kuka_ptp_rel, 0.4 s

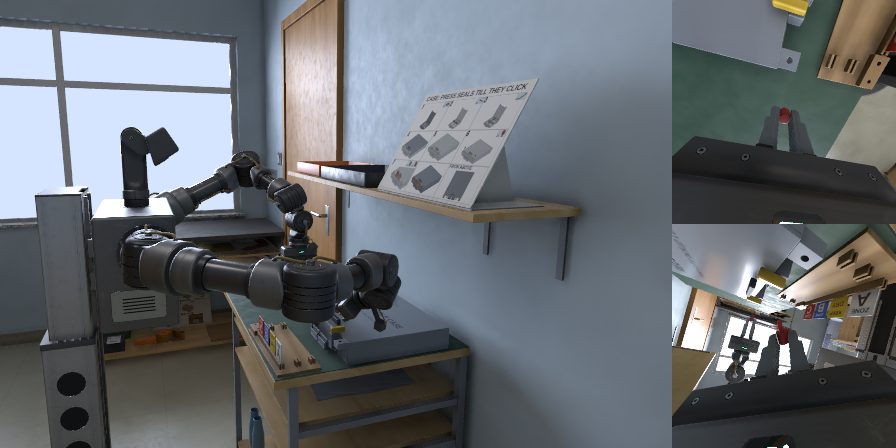R joints 87 49 -89 88 -51 53 11, 525 -188 942, -24 86 -45, -76 -46 -46, 14. L joints 117 17 -121 100 -64 22 -99, 532 151 913, 0 0 -100, -100 0 0, 14. Torso joints 635. Base. Camera 70 -1346 1381, 36 92 -17, 93 -37 1

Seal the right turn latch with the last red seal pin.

R: PTP_REL {A1 -9.77, A2 4.45, A3 7.95, A4 1.32, A5 6.16, A6 -1.12, A7 12.67}
R: GRIP(9.9)
L: PTP_REL {A1 -0.39, A2 -3.18, A3 0.84, A4 -2.18, A5 -0.52, A6 0.66, A7 1.17}
L: GRIP(9.2)
